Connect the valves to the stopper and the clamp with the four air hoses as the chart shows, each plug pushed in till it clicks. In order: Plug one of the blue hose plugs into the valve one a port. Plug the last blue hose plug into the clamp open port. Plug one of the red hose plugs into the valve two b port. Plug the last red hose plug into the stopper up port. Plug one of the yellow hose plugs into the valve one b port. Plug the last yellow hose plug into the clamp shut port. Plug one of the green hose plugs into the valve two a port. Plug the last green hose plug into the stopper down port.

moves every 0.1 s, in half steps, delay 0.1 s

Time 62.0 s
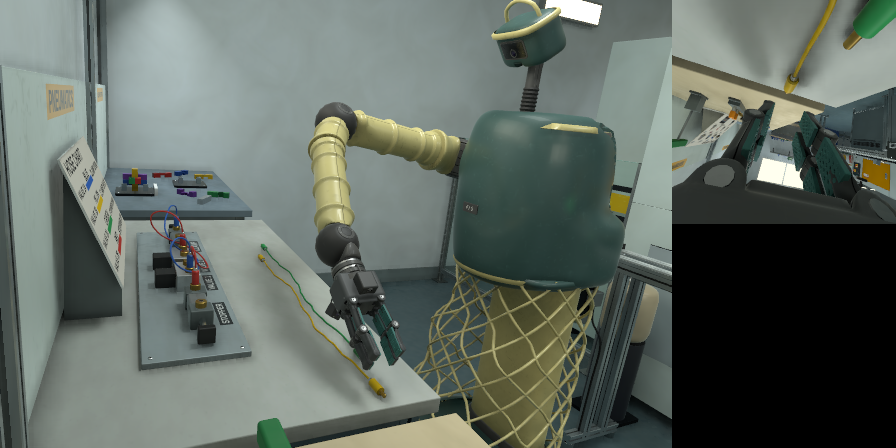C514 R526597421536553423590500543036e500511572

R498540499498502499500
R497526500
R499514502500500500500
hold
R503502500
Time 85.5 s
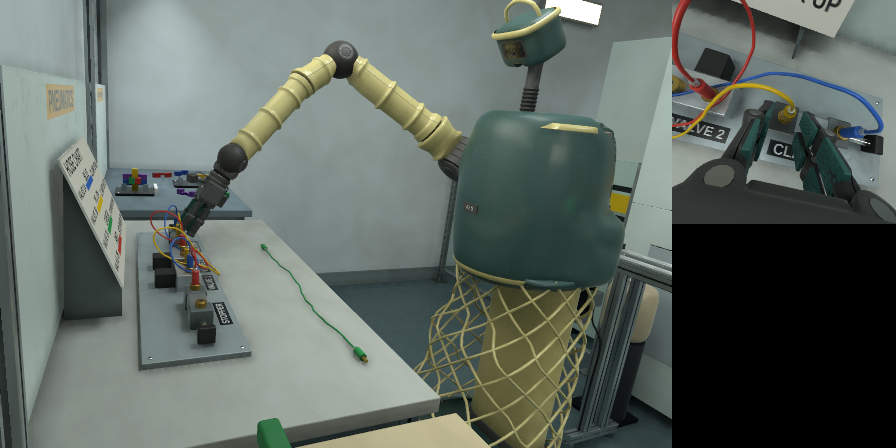C514 R401591568452585479461500592036e499462636

R504490501
R507476504
R518456507503500500500e515474529
R529438512504498498500e523464544
R531436513510492495500
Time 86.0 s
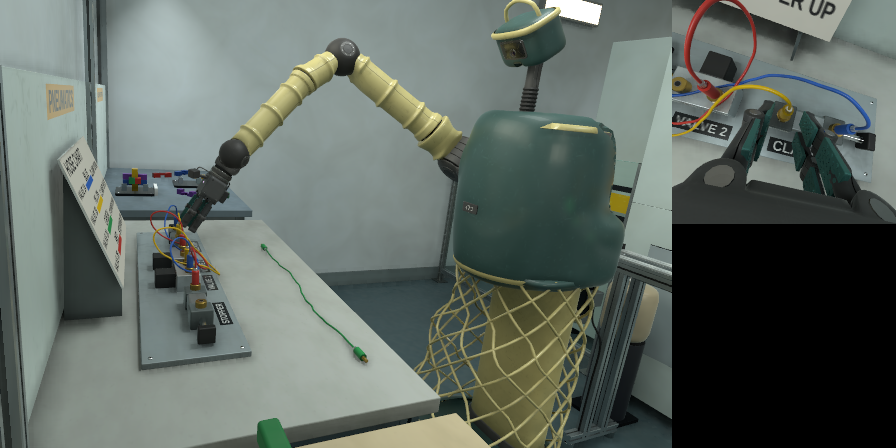C514 R402586569452585480461500592036e501459639

R529448512521484491500
R523460509528478489500
R521464510529478488500
R524464512529478488500
R529466512530478489500
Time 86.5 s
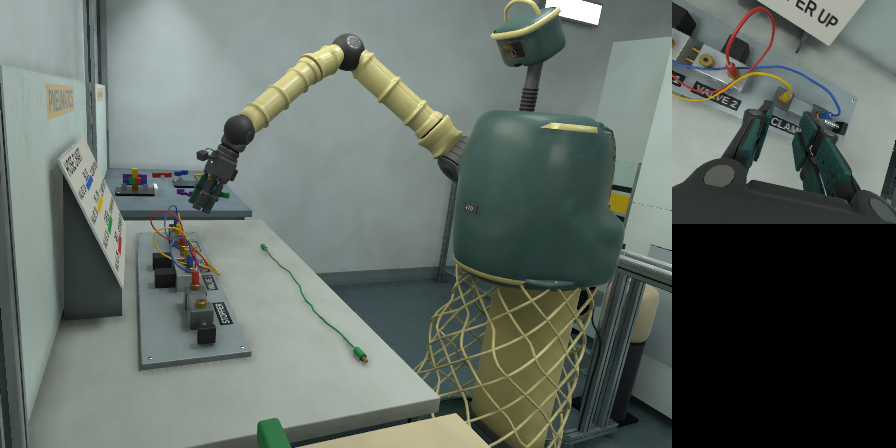C514 R409573573460591489448487584036e505455649

R529470512532476488500
R532476514530476486500
R534484519529478488500e506492492
R537488521530478489500e508492488
R538492520532478488500
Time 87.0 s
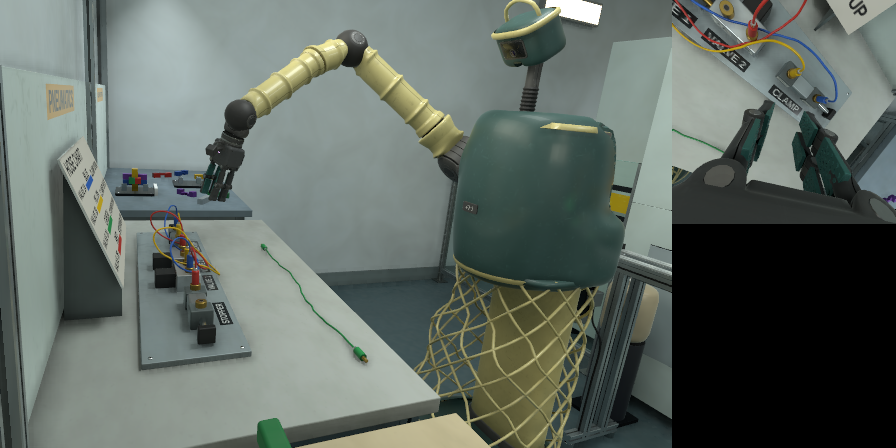C514 R418566577471595507430473566035e507451648

R538496520530478486500
R540502521529478488500
R539508522530478489500
R536510523530478489500
R537512521532478488500e501496472
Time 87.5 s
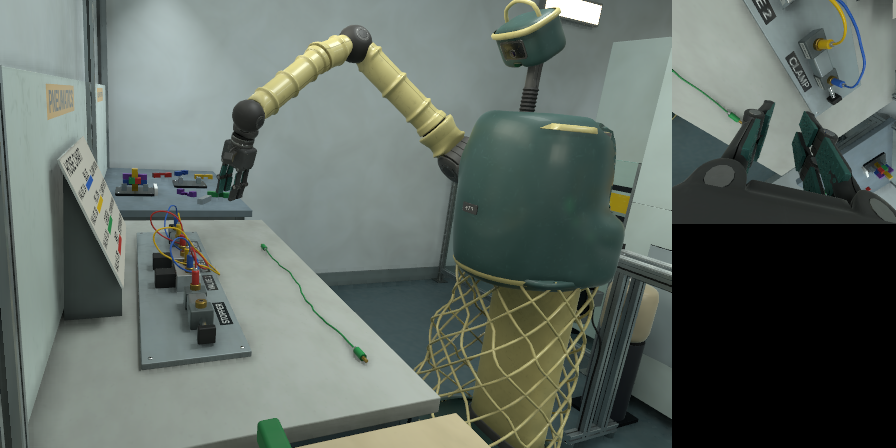C514 R428565583477593527415467542036e510448643

R537514521532478488500
R534516521529478488500
R534516521529478488500
R536516520529478488500
R534520519530478489500
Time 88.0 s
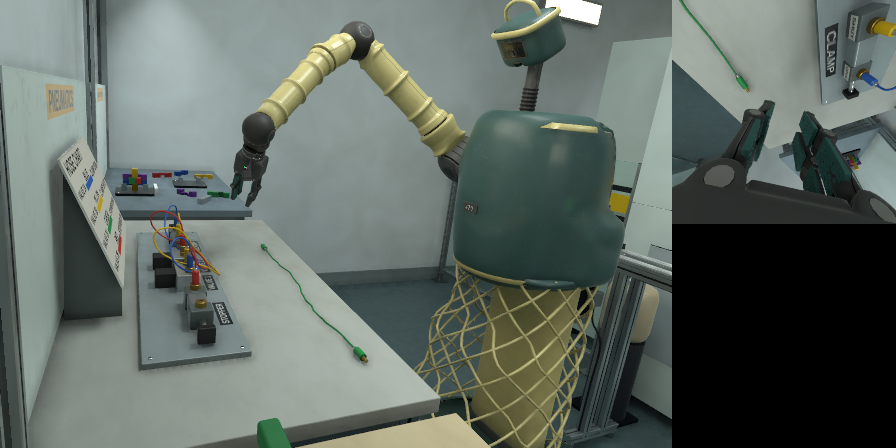C514 R437569589479586547406469513036e511447635

R531522519530478489500
R530524517528480489500e500508460
R528524516528480489500e497512461
R527528515529478488500e495514454
R524532512530478489500e494518448
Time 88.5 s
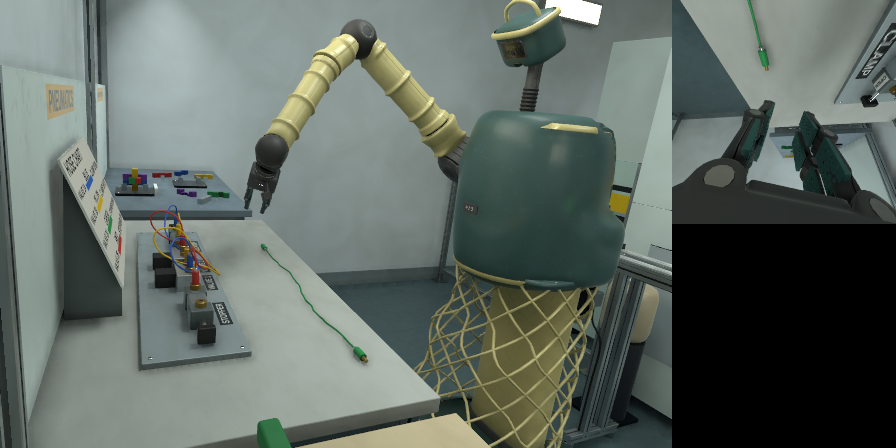C514 R446575594476573564403479487036e511448624

R519536511530478489500
R517536511529478488500
R513542509525480490500
R510552503522484493500
R506552502515490495500e481542460
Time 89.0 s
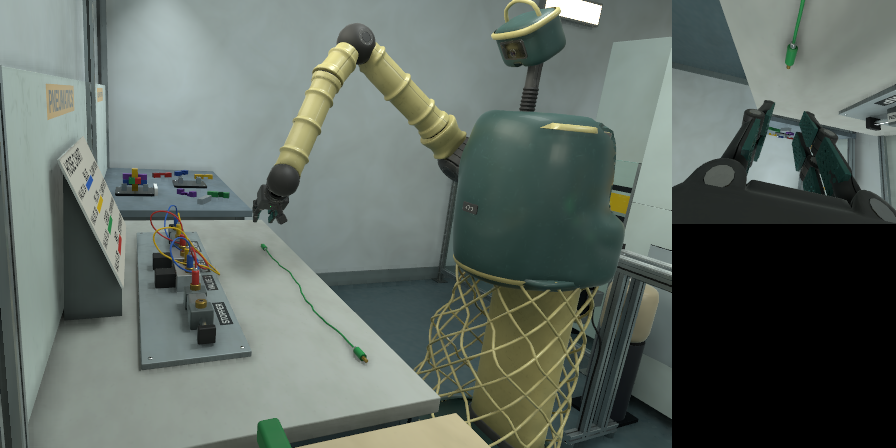C514 R451585597468558575407496464036e509454610

R503540500e483530483
R502524501500498500500e490516494
R502512501
R500504497
hold
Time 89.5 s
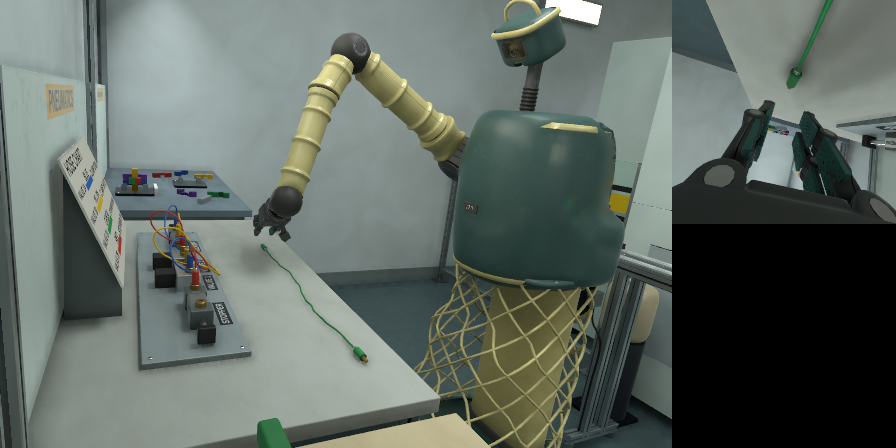C514 R451594597466553578409501459036e506461604

hold
hold
hold
hold
R503512503
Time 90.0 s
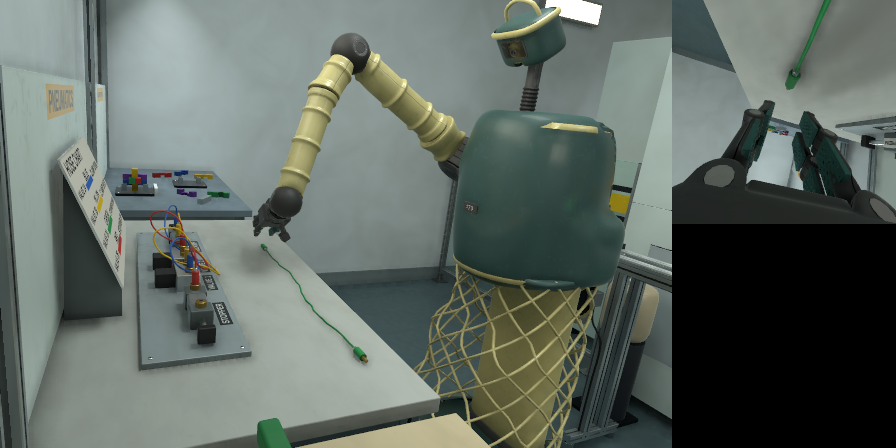C514 R451594597466553577409501459036e506461604

R506528502
R506542502
R504544501500502500500e483534489
R504536501e485530493
R503526503e491520495
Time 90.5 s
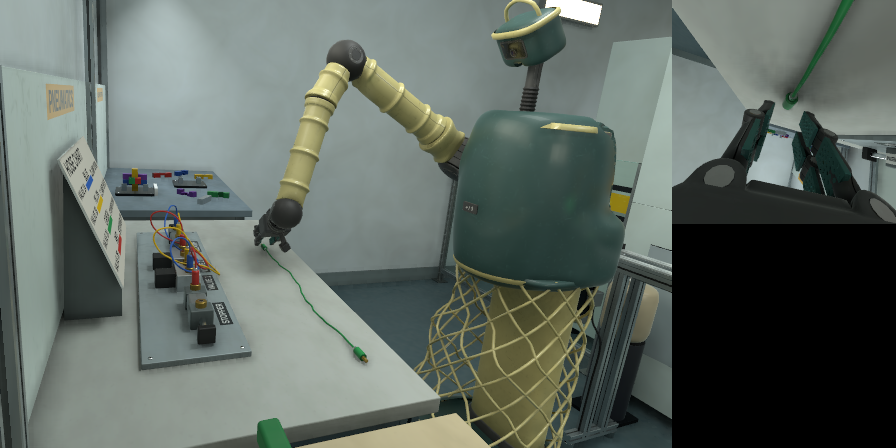C514 R452603597466553578408501460036e503466601

R502512501e495510496
R501504498e497504500
hold
R500502500
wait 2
R500502500500500500464
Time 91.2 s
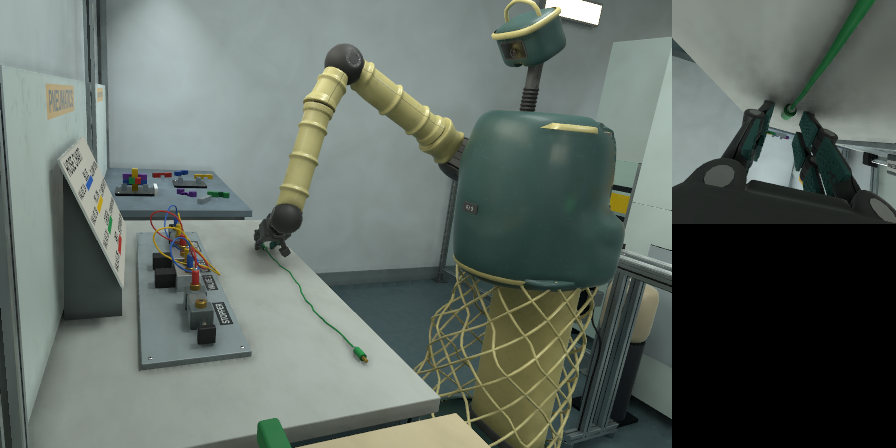C514 R452606598466553578408500460035e502469601

hold
hold
hold
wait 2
R502492501
R502474501
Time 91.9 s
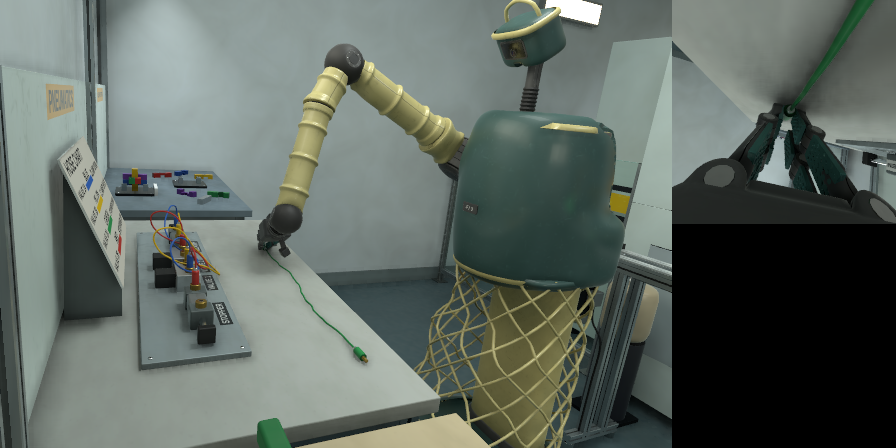C514 R452606597466553578408500460013e502469600

R500452500497502500500
R500432497489508504500e519448540
R501428496484514507500e519444555
R501436493477518509500
R500446487472522511500
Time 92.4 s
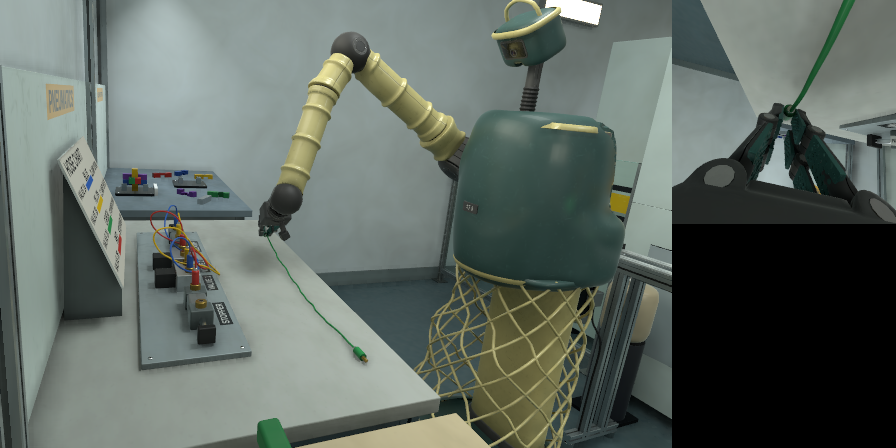C514 R452593597469558575406495465013e506458608

R501446480471524512500
R502448473471522512500e517464554
R503452469470522511500
R501458464471522509500
R502462457471524509500
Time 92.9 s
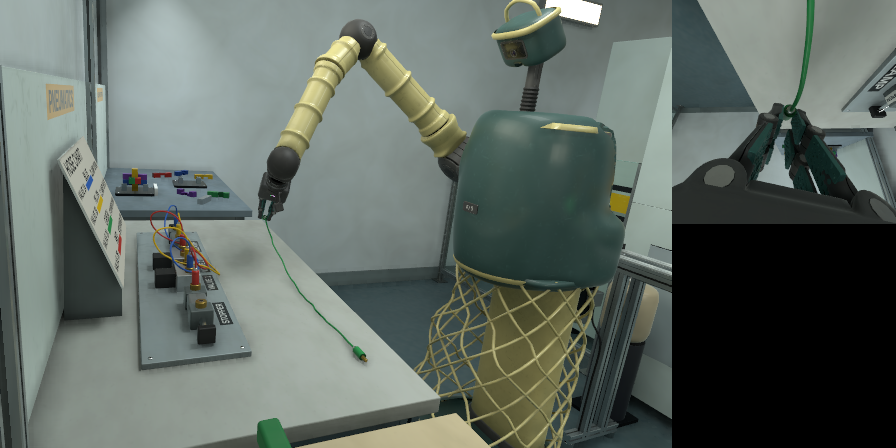C514 R453579591476574563403478488013e511448622

R503468450471524512500
R504474449471522512500e508488525
R504480449470522511500
R504484446470522511500
R501486443470522511500
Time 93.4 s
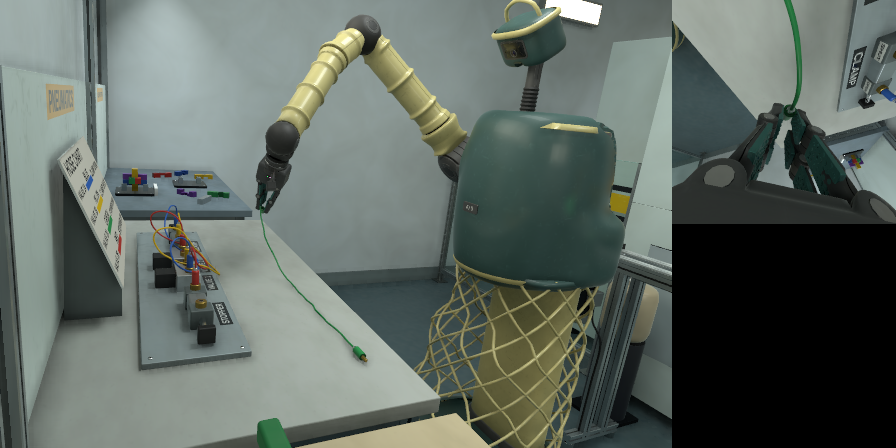C514 R454571578479586546406469516013e514443629

R501488440471522512500e504496511
R498490443470522511500
R494492445470522511500
R490492444470522511500
R486494443471522512500
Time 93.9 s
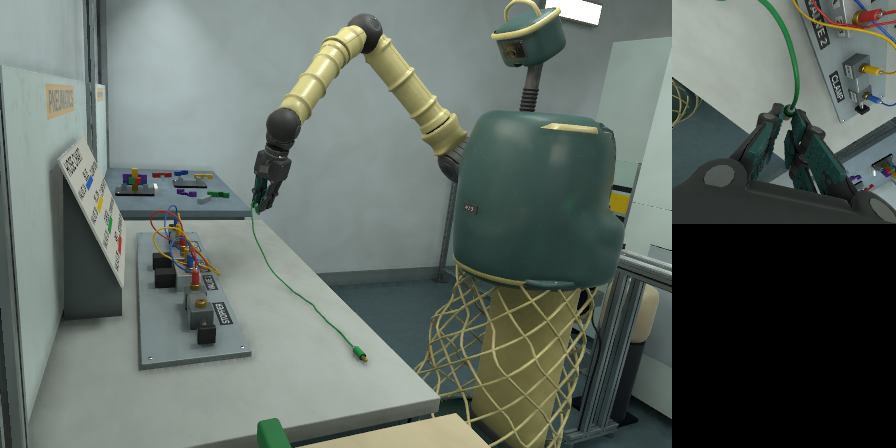C514 R453568563477594526416467544013e516442631

R477498446471522512500
R469500450470522511500e493506499
R465502455470522511500e492508501
R461504459470522514500e494508495
R456506462470522514500e495506490
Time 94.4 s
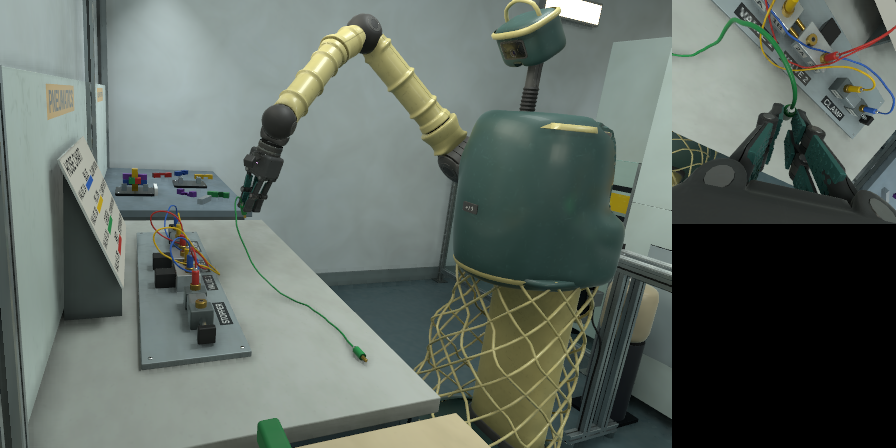C514 R446567549471595506432475568013e515443629

R452508467470522514500
R450510473470522511500
R449510477471522512500
R444512476471522512500
R440518472471520512500e497512458
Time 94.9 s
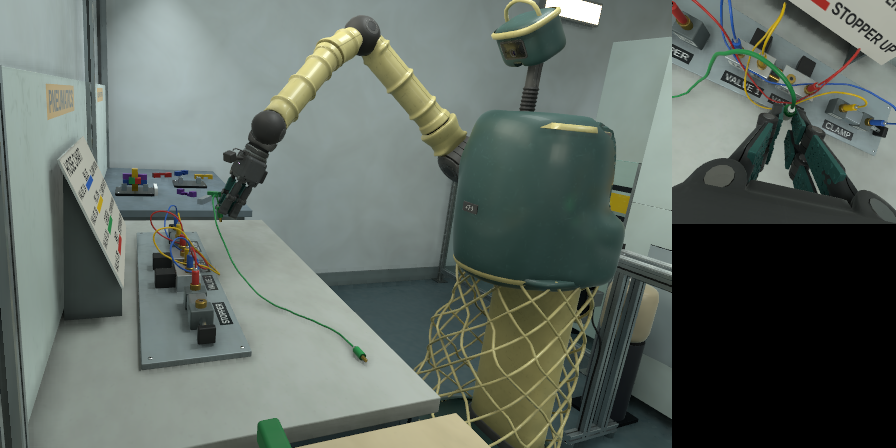C514 R433569540460591488450489586013e514444625

R435526471478516510500e487526457
R435536474489508507500e472544465
R449538480
R469532490
R488520495
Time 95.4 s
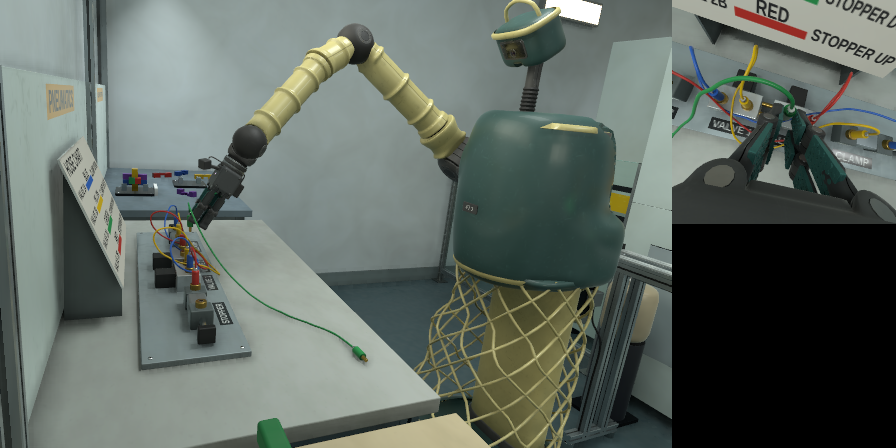C514 R417577533452586479461501592013e508453616

R498512499
hold
hold
hold
R500500500
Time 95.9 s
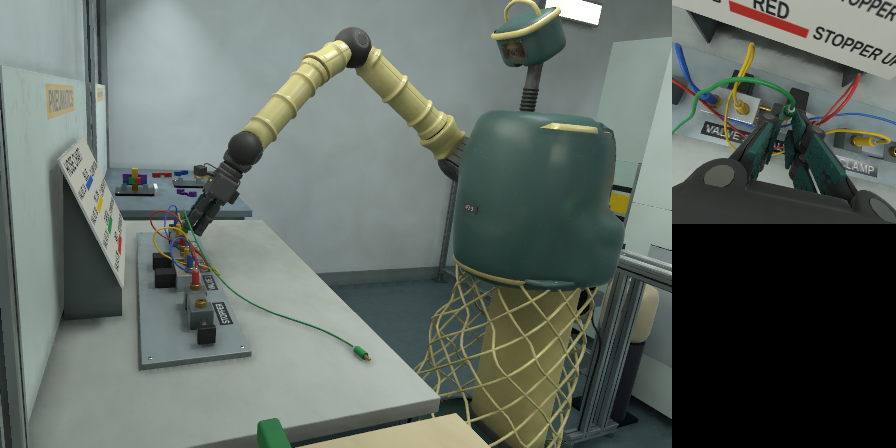C514 R416580533452585479461500592013e507455614

hold
hold
R500508500
R501518498
R501526498
R501526498
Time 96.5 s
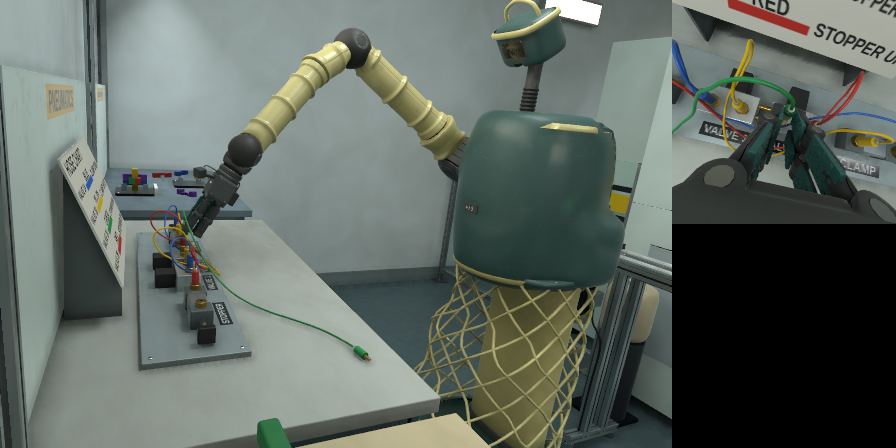C514 R416582533452585479461500592013e507456613

R500524500
R500520500
R500516500
R500514500
R501512498
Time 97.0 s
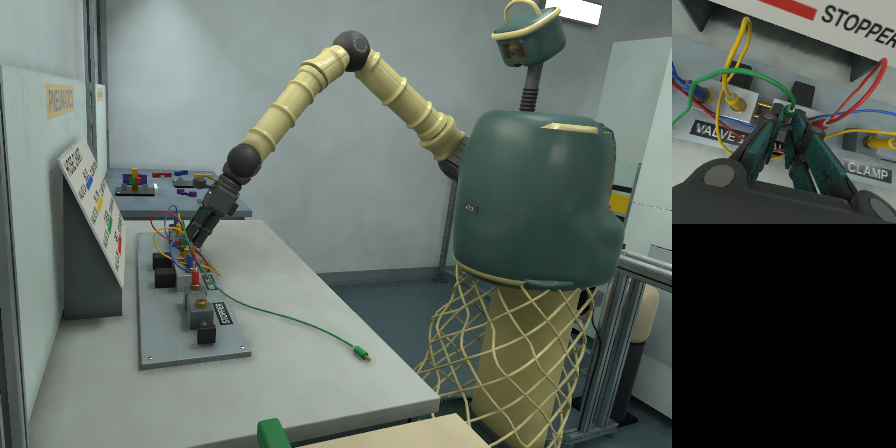C514 R416588533452585479461500592013e506459609

R501512498e497506497
hold
R500506500
hold
hold
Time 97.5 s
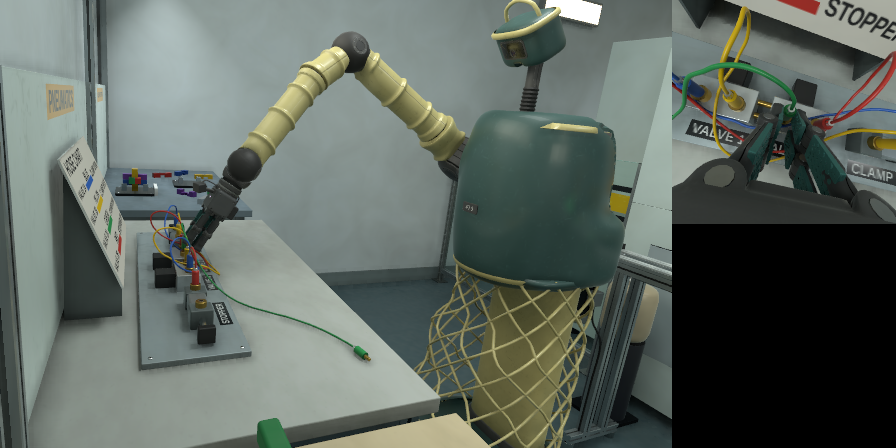C514 R416590533452585479461500592013e506460608

R500510500
R500518500
R500522500
R500524500
R500522500
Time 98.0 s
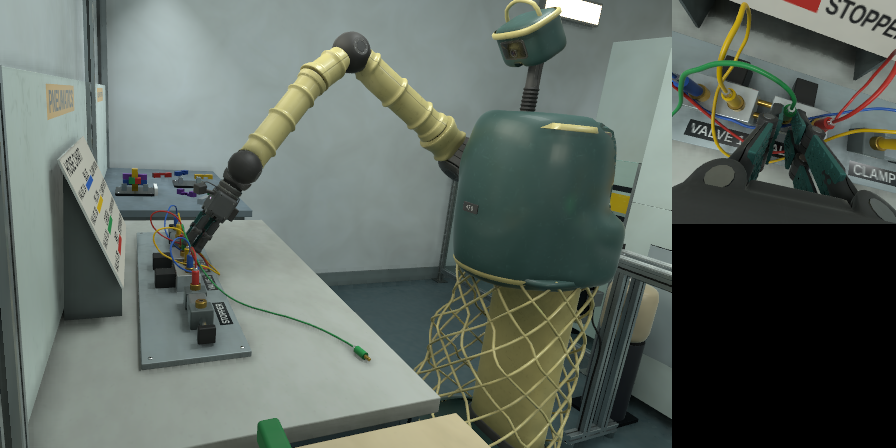C514 R416591533451584479461500592013e506460606

hold
R500508500
R500500500
R500496500
R500494500
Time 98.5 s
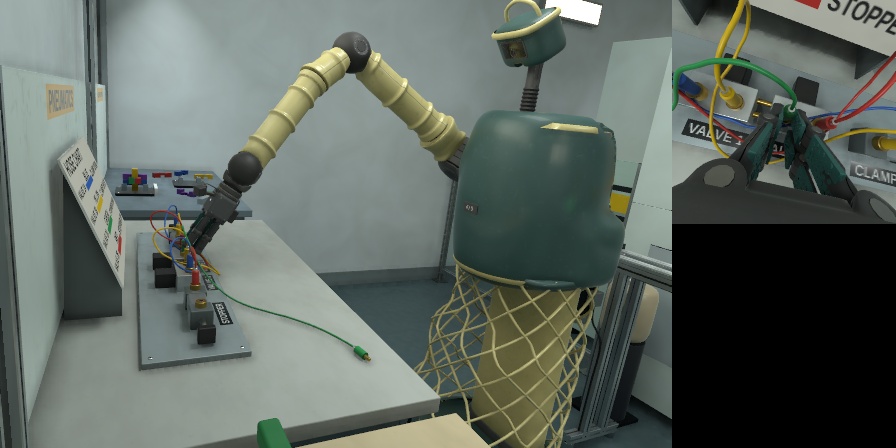C514 R416592533451585479461500592013e506460605

hold
hold
R501494498499500502522
hold
hold
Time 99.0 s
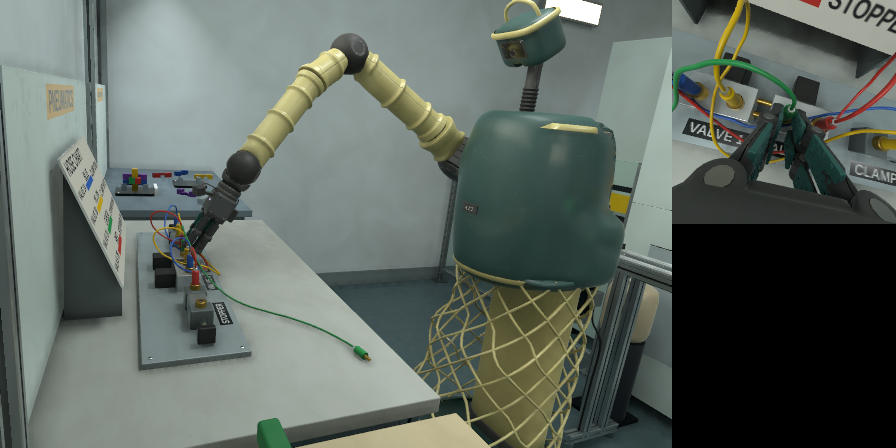C514 R415592533452585479461500592016e505461607

R502502501
R503494503
R507476504
R518452507e512470529
R532434512501502498500
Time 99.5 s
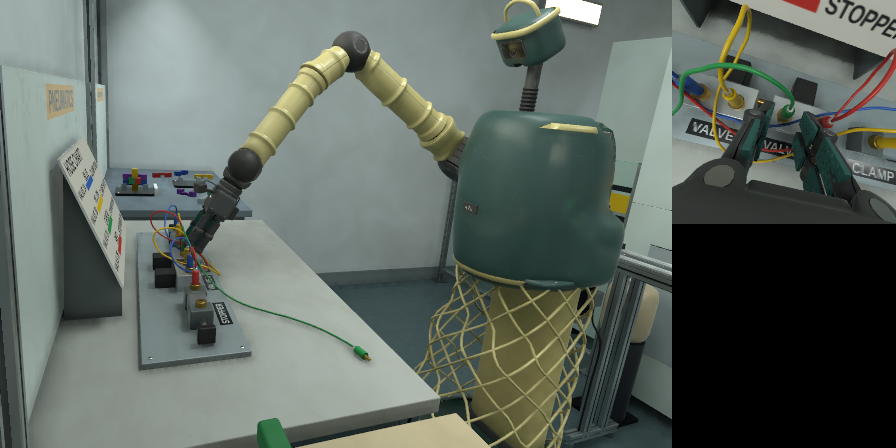C514 R416589533452585479461500592036e507458608

R541422517499506492500
R548418517496512480500
R556424511492516472500
R566440496492518469500e499488575
R574456471492520469500e496498544
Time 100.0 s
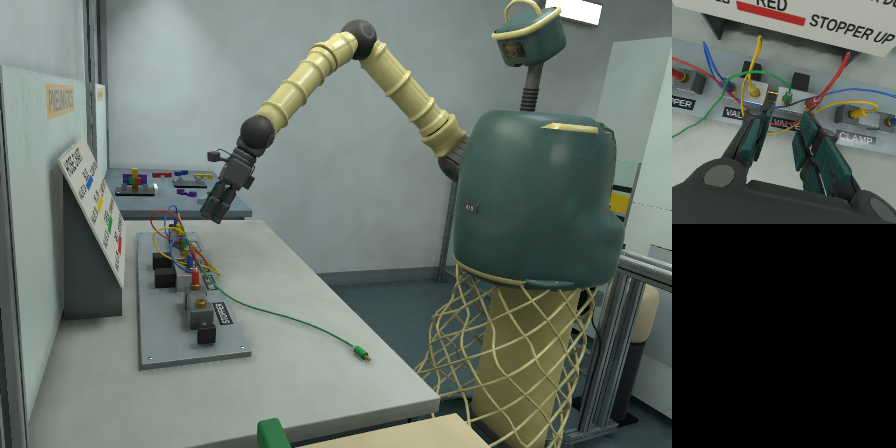C514 R428570537460589480469507595036e511448625

R578472451490520468500
R576488441492520467500
R574500437492522467500
R573506433490522468500e483522480
R572508430490520468500
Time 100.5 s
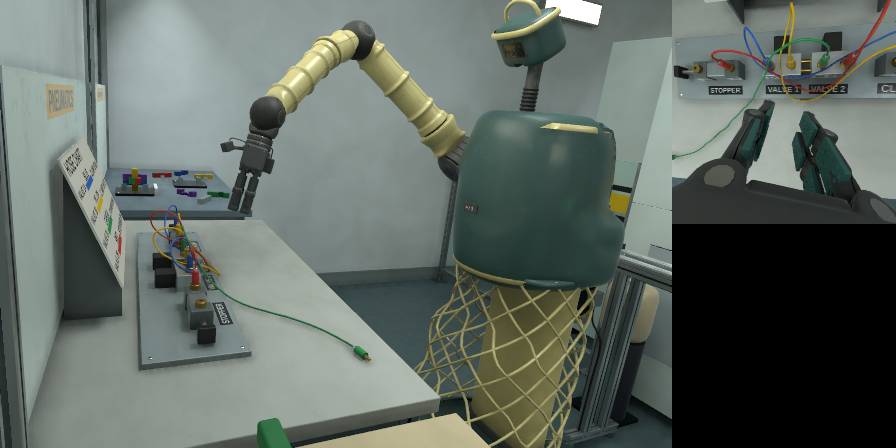C514 R447563525482596478491521597035e510448628

R568510432490520468500
R568514432490520468500
R568512429489520467500e477536478
R568512429489520467500e476540479
R567512431490520468500e478538476
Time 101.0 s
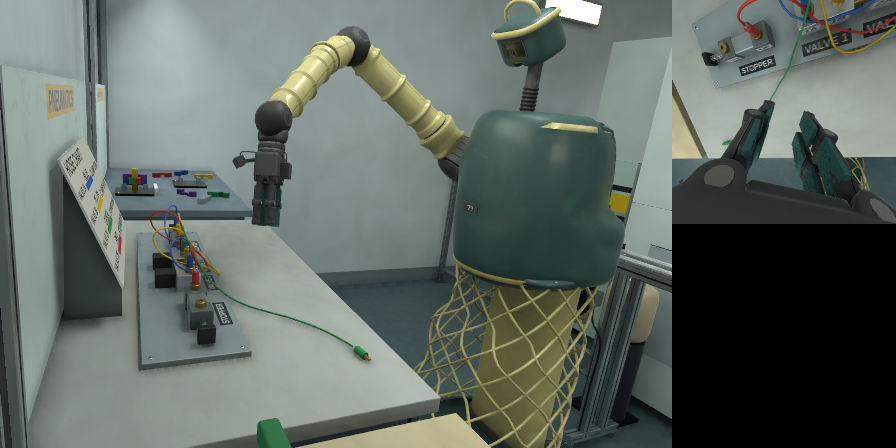C514 R466566507504595471517528594035e506455621

R567512431490520468500e480536475
R568510429490522468500e481536476
R570512431490522468500e480540478
R570512431489520467500
R567510431489520470500
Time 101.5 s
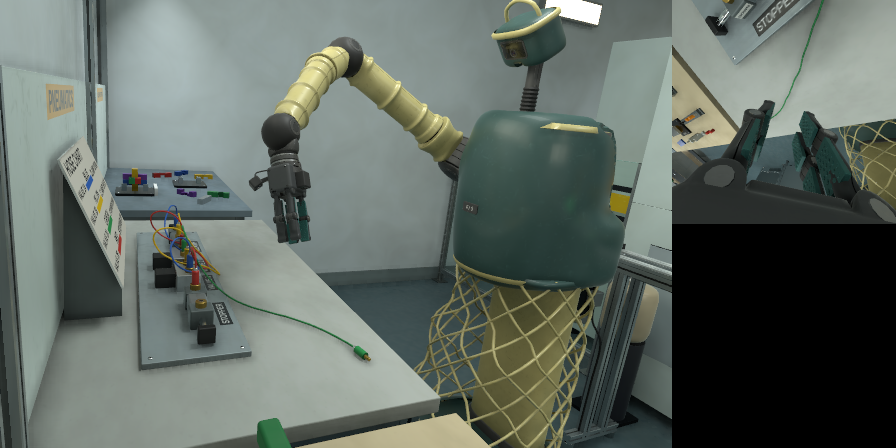C514 R484568488524588460543527586035e501464614

R567512431489522470500
R567510431490522468500
R567512431490520468500e477556478
R566516432488520468500e476562479
R566520432488522468500e477564478
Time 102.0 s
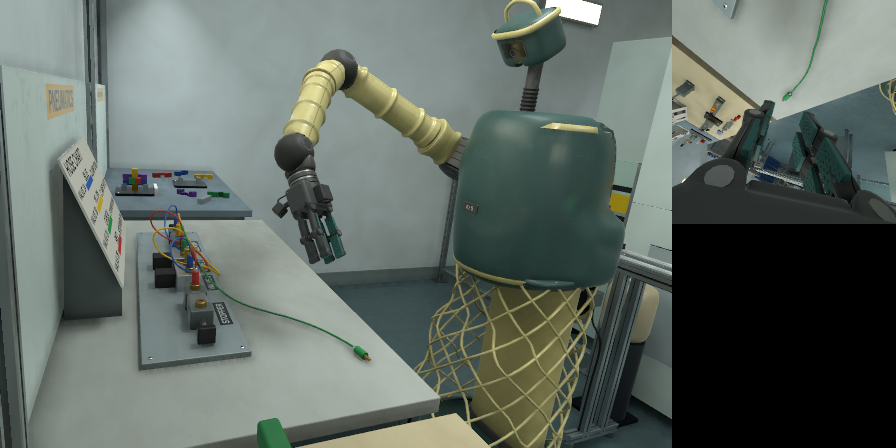C514 R501571470538576447565519574036e497474606

R564524434490522468500e478568473
R562536437490520468500
R554554443489520470500
R540566456491518474500
R525570474495512485500
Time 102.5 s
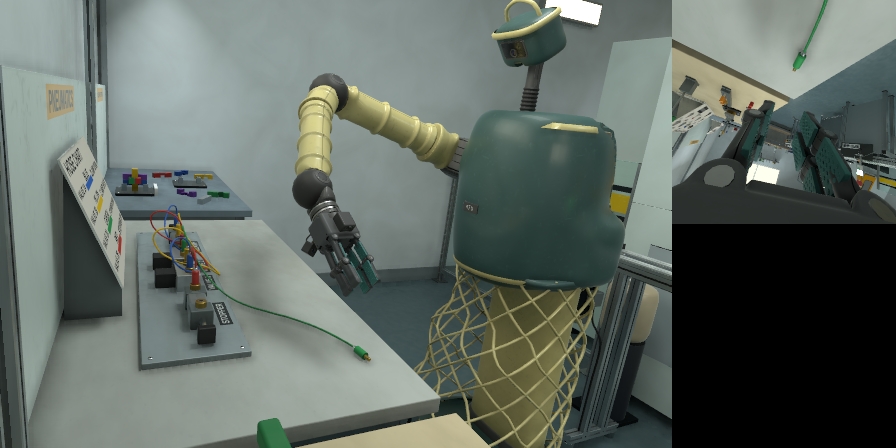C514 R518580453546558433581504559035e492493599

R512560489495506493500
R505542497
R500526500
R500512500
R500506500
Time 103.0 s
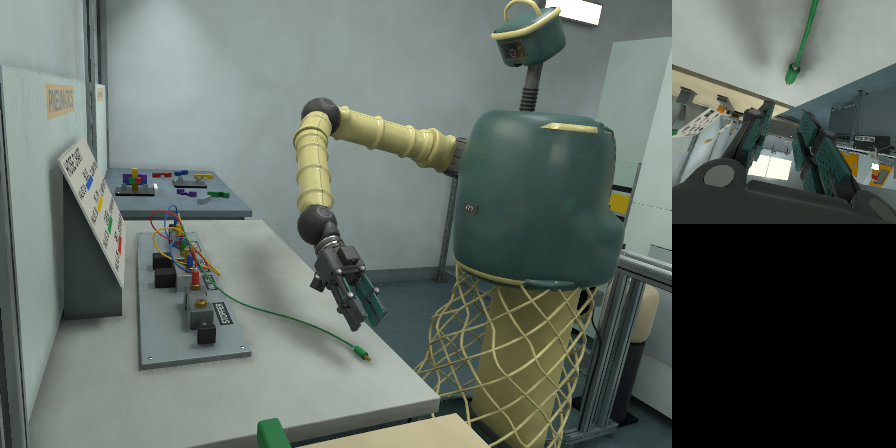C514 R521593449547553429584500555035e488508597

hold
hold
hold
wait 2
R498514499
R495530496
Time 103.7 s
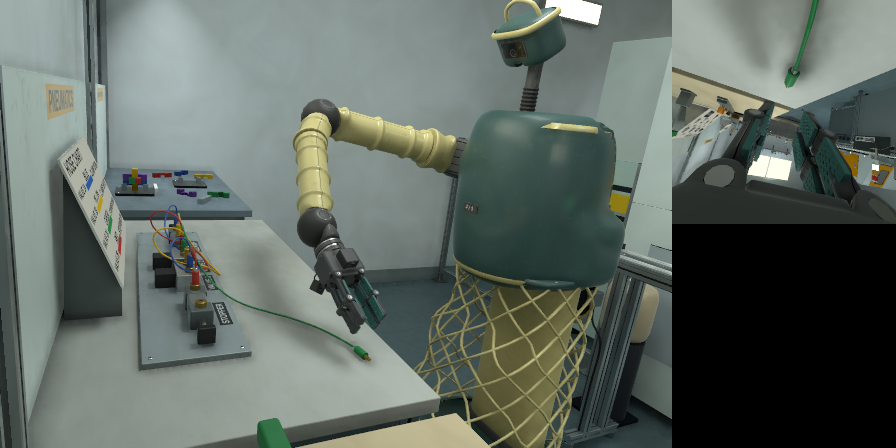C514 R521594449547553429584500555036e488509597

R494544495
R495548496e497542492
R498540499e496538499
R500526500
R500514500
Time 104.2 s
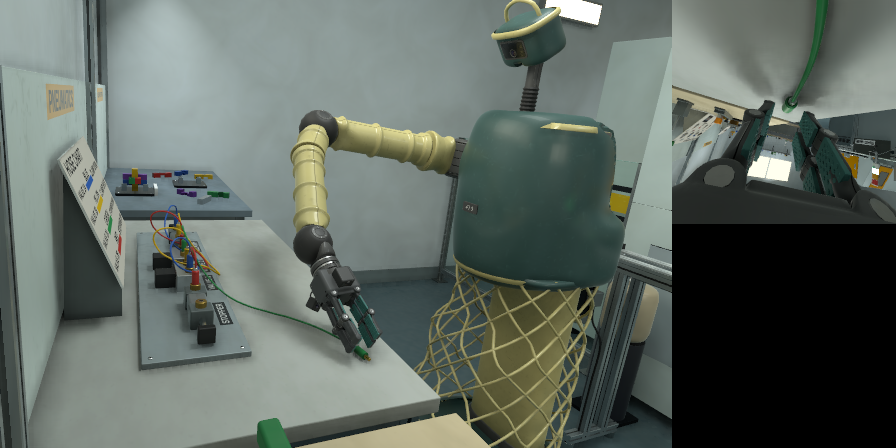C514 R520604448547553429584500555036e488518595

hold
hold
R500502500500502500464
hold
hold
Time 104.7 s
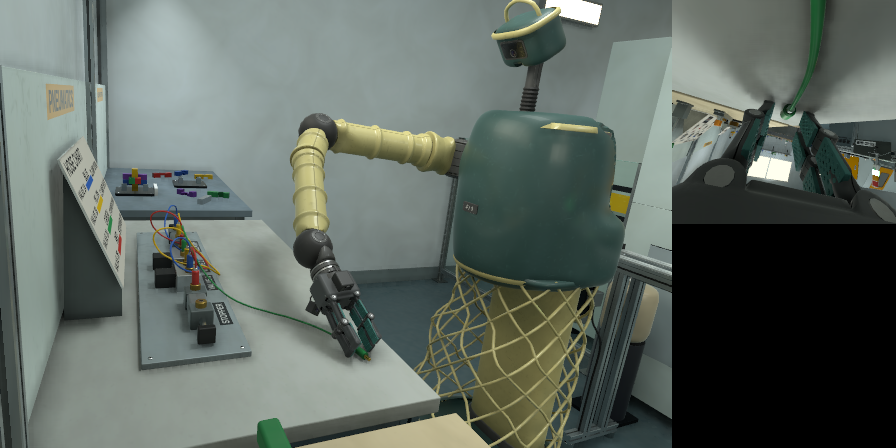C514 R519606448546552428584500554034e487519595

hold
hold
hold
R501492498
R501476498
R500452500502496504500
